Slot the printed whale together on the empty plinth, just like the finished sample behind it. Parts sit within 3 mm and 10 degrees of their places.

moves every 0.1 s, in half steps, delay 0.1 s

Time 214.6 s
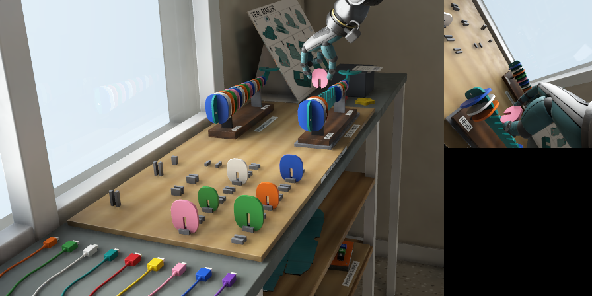C519 R551569565512596524410500544019t513517604i513560605m505537553e616510481

R559504625
R553510615
R540524586502502501500
R525534554
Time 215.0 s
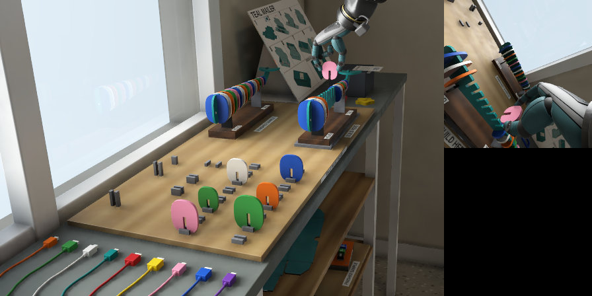C519 R560570585512596524410500544019t513517604i513560605m505537553e615517494

R510528523
R504518508503500500500
hold
hold
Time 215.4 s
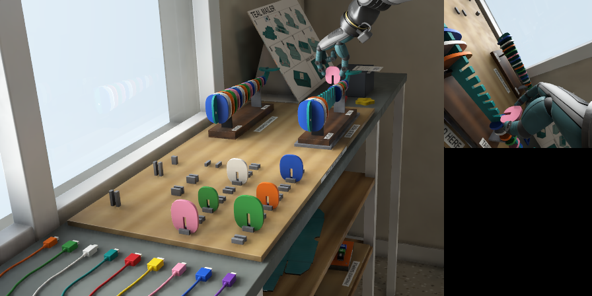C519 R562574590512596525410499545019t513517604i513560605m505537553e615520498

hold
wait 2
Rt503518496i501484496
hold
R498500499
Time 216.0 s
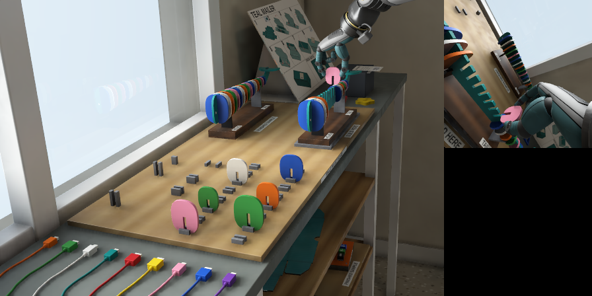C519 R562574590512596526410499544019t513517604i513560605m505537553e615520498

hold
hold
hold
R497502500498498499500t500518496i503483496
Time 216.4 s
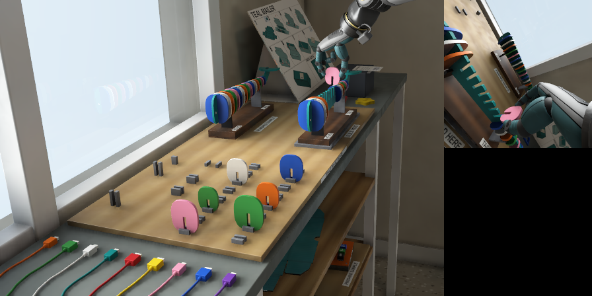C519 R562575590512596526410499544019t515518604i512560605m505537553e615520498

R497504500497494498500
R497504500495492496500
R499504502495492496500
R499506502495492496500
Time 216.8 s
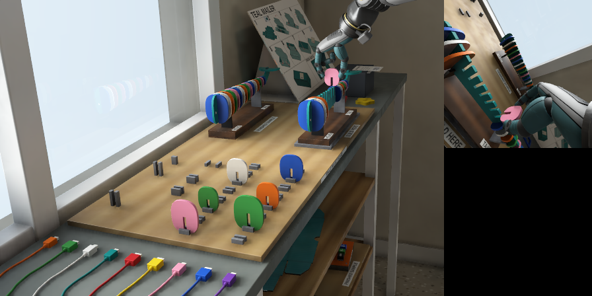C519 R562575589512596524409501542019t514518604i513561605m505537553e614521499

R497510500t499517495
R498516499497496498500
R500518500
R500516500
